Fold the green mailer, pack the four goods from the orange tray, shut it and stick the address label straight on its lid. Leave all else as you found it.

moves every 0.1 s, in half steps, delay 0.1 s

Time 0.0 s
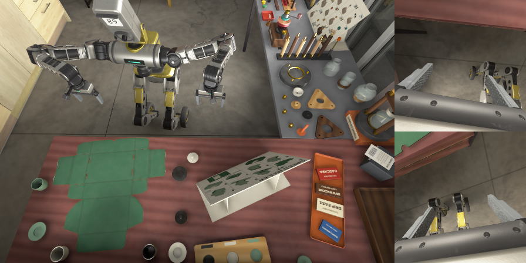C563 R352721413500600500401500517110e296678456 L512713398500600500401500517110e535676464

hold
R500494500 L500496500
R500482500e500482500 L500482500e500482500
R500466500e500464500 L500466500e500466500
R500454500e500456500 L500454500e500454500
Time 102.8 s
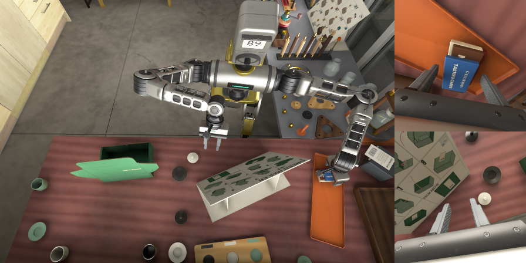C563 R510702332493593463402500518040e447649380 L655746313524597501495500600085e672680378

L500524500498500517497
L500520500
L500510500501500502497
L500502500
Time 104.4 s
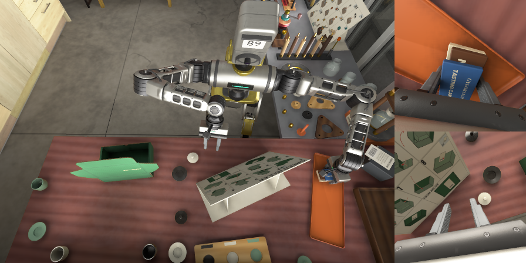C563 R510702332493593463402500518040e447649380 L655751313514599500495500600064e672681379

hold
L500500500500500500497
hold
L500500500500500500497
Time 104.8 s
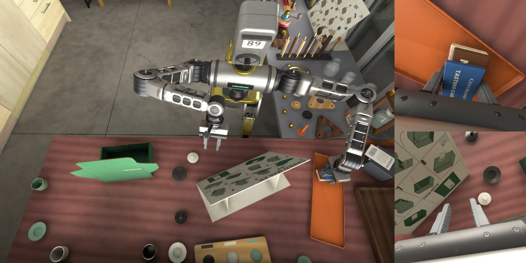C563 R510702332493593463402500518040e447649380 L655751313514599500495500600058e672681379

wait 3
L500486500
L497468503
L490444513500502500500
L483428527500504500500
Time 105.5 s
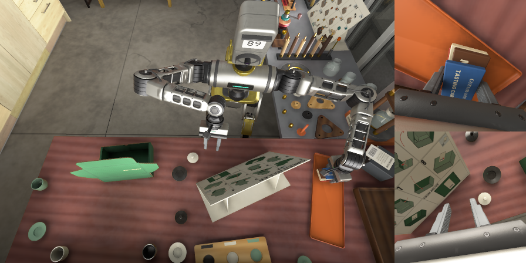C563 R510702332493593463402500518040e447649380 L655746314514599500495500600058e673681381

L471434544500506500500
L461448560500506500500
L456456570500508500500
L453460569500510500500
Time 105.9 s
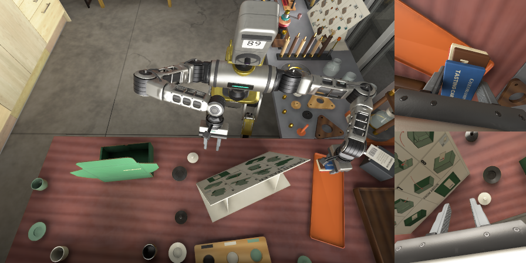C563 R510702332493593463402500518040e447649380 L648733324514599499500501600058e676684389

L446464567503510500500
L439466561503508500500
L428472551501508502500
L419480540501510502500
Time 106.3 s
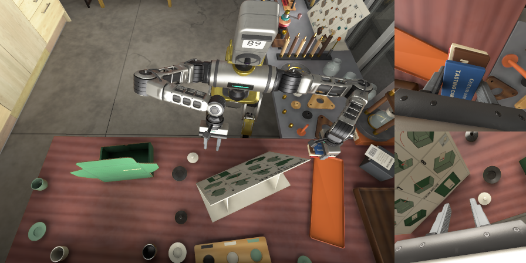C563 R510702332493593463402500518040e447649380 L636725338514599498507501600058e676684391

L413486527502510499500
L409492518502508499500e475448432
L405494513501508502500e466440424
L406492512501508502500
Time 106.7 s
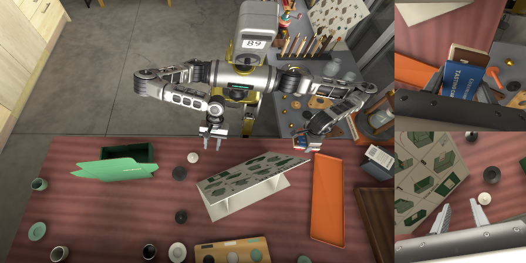C563 R510702332493593463402500518040e447649380 L617723344515599497514501599058e671674377

L406496515501508502500
L412496513501506502500
L444496507501504502500
L478498502
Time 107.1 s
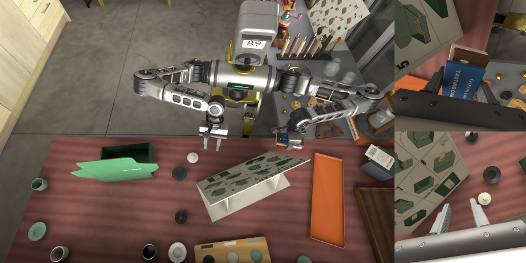C563 R510702332493593463402500518040e447649380 L600721346515599497519500598058e662666364

hold
hold
hold
L500500500 B500500503
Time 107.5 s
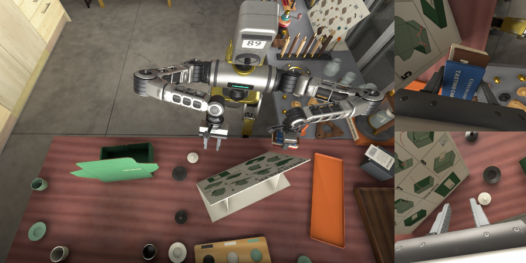C563 R510702332493593463402500518040e447649380 L597721347514599497519500598058e660665362

B500500509
B499500517
B498500523
B498500529
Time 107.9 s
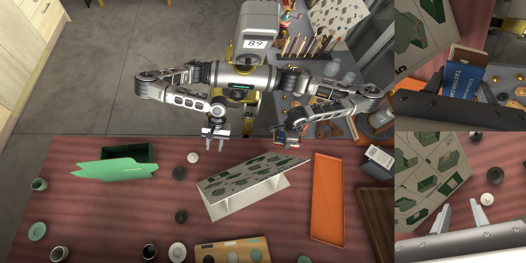C563 R514702331495593463401500513040e449649375 L601721349514599498515500599058e663665368

B498500535
R502500499 B498500542
L501500502 B498500548
B497500553
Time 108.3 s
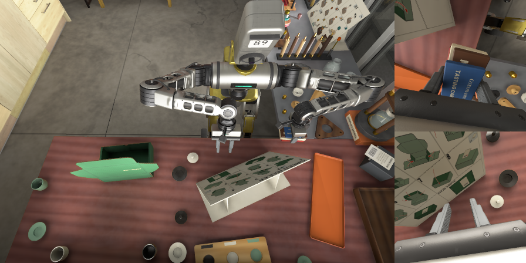C563 R525702328499593463400500503040e454649367 L609721356514599499504500600058e668665378

B497500557
B497500562
L500498500 B497499567
B496499571
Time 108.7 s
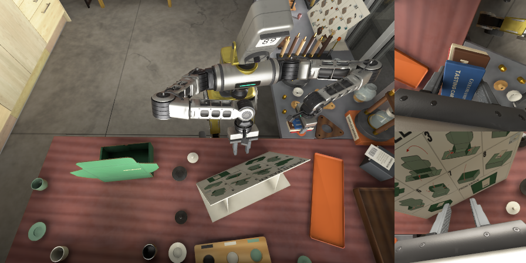C563 R546702327507593463402500482040e470649349 L623722371514599502484500599058e677665408

R501500502 B496500574
B496500577
B496500580
B496500582
